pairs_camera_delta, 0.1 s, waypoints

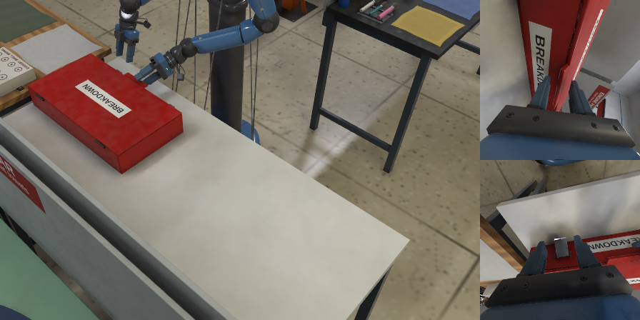R -471 -424 2065, -22 81 54, 74 50 -45, 54. L -381 -306 1952, -82 58 -4, -25 -42 -87, 38. Base. Camera 1305, 3 -69 -72

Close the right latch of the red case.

R: position x=-11 y=+22 z=+9 rotation rx=+0.0 ry=-0.4 rz=-0.4 grip=-3 | L: position x=-1 y=+3 z=+2 rotation rx=-0.2 ry=+0.0 rz=-0.2 | base forward=+0 left=+1 turn_left=+0.0
